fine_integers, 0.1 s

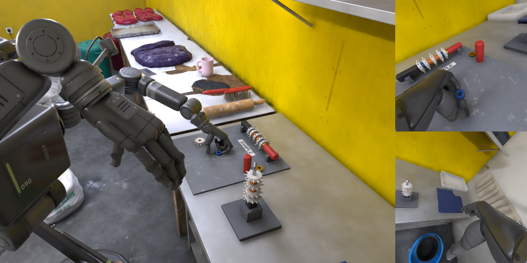R 550 -131 424, 0 0 -100, 100 0 0, 96, tips 15 -12 123, 21 106 124, 4 106 125, -13 107 122, -28 104 102. L 535 440 5, 13 -37 -92, -95 -30 -2, 14, tips 17 -26 106, 17 -67 108, 6 -44 74, -10 -40 66, -22 -39 60. Base. Camera 750 -445 731, -27 79 -55, 95 30 -4
55018,-13121,42423,-22214,-22198,-15,9600,1494,-1203,12307,2111,10563,12424,395,10632,12533,-1254,10667,12163,-2815,10435,10223,53469,43983,513,23217,-17014,4890,1440,1705,-2605,10642,1720,-6738,10753,622,-4352,7427,-989,-4000,6576,-2166,-3883,5979,0,0,0

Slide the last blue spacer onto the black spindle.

55027,-13088,42422,-22211,-22197,-11,9600,1492,-1200,12307,2112,10562,12425,393,10631,12533,-1256,10666,12164,-2816,10434,10224,53489,43980,474,23219,-17017,4891,1029,1685,-2805,10637,1720,-6238,10753,621,-4401,7424,-949,-4008,6581,-2136,-3867,5985,-1,0,4
